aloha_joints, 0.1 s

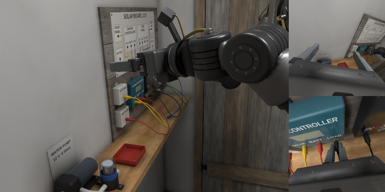R joints 28 14 -19 90 -25 -71 -134, 677 -220 145, 66 0 -75, 1 -100 1, 14. L joints -15 50 52 136 -57 -2 -97, 448 430 447, 90 -41 -15, -41 -91 -1, 110. Torso joints 917. Base. Camera 210 959 553, 36 -88 -31, -93 -36 -6
[-0.256, 0.872, 0.913, 2.370, -1.000, -0.031, -1.699, 1.00, 0.485, 0.239, -0.335, 1.566, -0.444, -1.231, -2.346, 0.12, 0.917, 0.000, 0.000, 0.000]

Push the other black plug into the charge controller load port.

[-0.247, 0.877, 0.897, 2.362, -0.997, -0.037, -1.703, 1.00, 0.522, 0.229, -0.344, 1.496, -0.419, -1.198, -2.373, 0.00, 0.917, 0.000, 0.000, 0.000]
